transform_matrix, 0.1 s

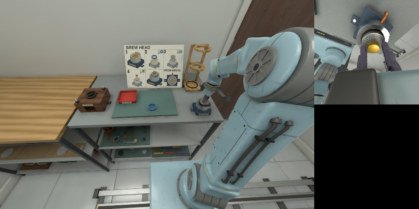R 430 -105 98, 0 1 -100, 67 -75 -1, 32. Base. Camera 20 181 516, 68 -3 -73, -4 -100 0
matrix: 0.746 0.665 0.001 0.430 0.665 -0.746 0.012 -0.105 0.009 -0.008 -1.000 0.098; gripper: 0.032
base: 0.000 0.000 0.000

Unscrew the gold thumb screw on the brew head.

matrix: 0.955 0.296 0.004 0.435 0.296 -0.955 0.002 -0.101 0.005 -0.001 -1.000 0.098
